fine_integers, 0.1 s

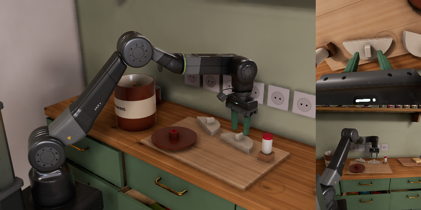R 522 -487 70, 0 0 -100, 40 91 0, 46. Camera -688 -934 718, 77 50 -40, 53 -85 -4
52179,-48748,7028,6486,30733,-8,4624

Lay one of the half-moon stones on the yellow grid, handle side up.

52177,-48824,5321,6490,30744,5,4624
